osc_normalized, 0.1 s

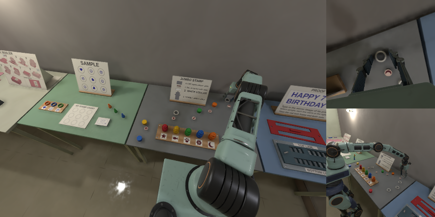R 722 -267 28, 19 -2 -98, -7 -100 0, 58. Base. Camera -8 149 772, 57 11 -81, 19 -98 0

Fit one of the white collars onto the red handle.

[-0.001, -0.001, -0.005, 0.000, 0.000, 0.000, 0.73, 0.000, 0.000, 0.000]
